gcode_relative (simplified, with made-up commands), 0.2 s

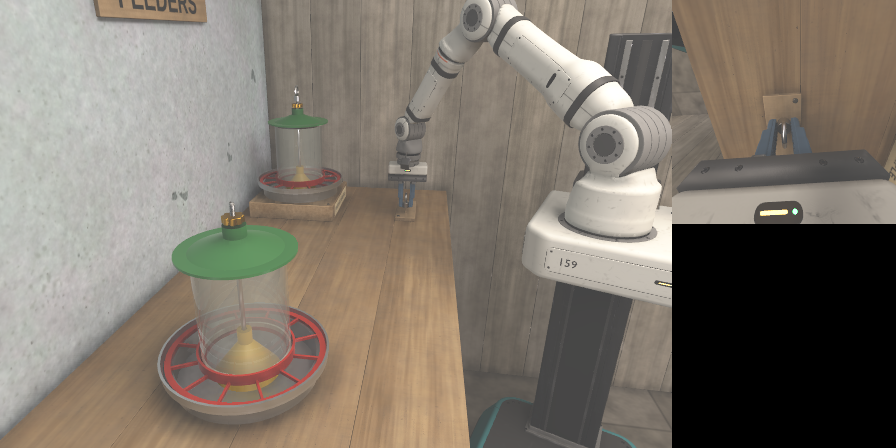R -207 -531 827, -1 -2 -100, 41 -91 1, 19. Base. Camera 1032 21 1296, -78 -51 -37, -54 84 -1

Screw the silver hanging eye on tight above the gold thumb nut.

G91 G1 X20.8 Y1.6 Z22.0 A0.4 B0.1 C4.2 S9.3
